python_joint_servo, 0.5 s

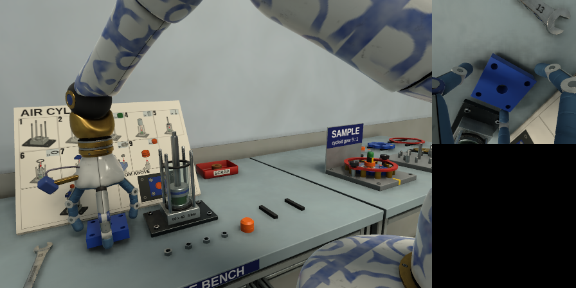R joints -40 48 -11 78 11 55 32, 528 305 877, 0 0 -100, 100 -9 0, 105, tips 0 -61 146, 52 30 146, -52 31 146. Torso joints 528. Base. Camera 25 334 1126, 85 -49 -20, -51 -86 -4
arm.servo_j([-0.698, 0.843, -0.199, 1.356, 0.185, 0.960, 0.550])
arm.gripper.move(0.105)
arm.move_thumb(0.000, -0.061, 0.146)
arm.move_index(0.052, 0.030, 0.146)
arm.move_middle(-0.052, 0.031, 0.146)
torso.move(0.528)
base.move(0.000, 0.000, 0.000)

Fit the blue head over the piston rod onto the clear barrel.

arm.servo_j([-0.697, 0.848, -0.197, 1.362, 0.186, 0.947, 0.549])
arm.gripper.move(0.093)
arm.move_thumb(0.000, -0.055, 0.146)
arm.move_index(0.047, 0.027, 0.146)
arm.move_middle(-0.047, 0.027, 0.146)
